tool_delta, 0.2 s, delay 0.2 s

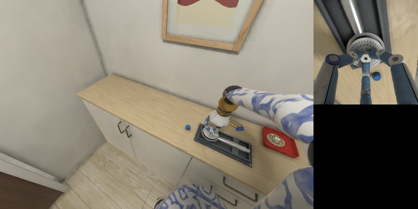R 301 534 348, 0 100 0, -97 0 -23, 16, tips 0 -16 146, 14 8 146, -14 8 146. Base. Camera 596, 0 69 72, 100 0 0

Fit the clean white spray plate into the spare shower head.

R500500509500500500485t500508496i488494494m510494495 B500500500
